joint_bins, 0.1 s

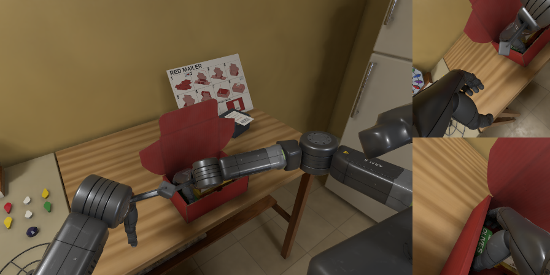R joints 92 -10 -92 71 46 -76 78, 541 186 864, 7 1 -100, 98 17 7, 86, tips 15 -4 124, 21 97 125, 3 97 125, -13 98 122, -28 97 106. L joints 118 89 -91 127 85 -78 33, 391 361 991, -7 0 -100, -99 10 7, 56, tips 15 -11 125, 21 -82 125, 4 -82 126, -13 -83 122, -27 -85 110. Torso joints 221. Base. Camera -10 342 1496, 75 -32 -57, -41 -91 -2

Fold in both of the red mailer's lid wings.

133 129 134 131 132 122 125 229 128 128 128 128 128 128 129 128 128 128 128 128 128 128 128 127 123 128 126 127 129 130 148 128 128 128 128 128 128 128 128 128 128 128 128 128 128 128 128 128 128 128
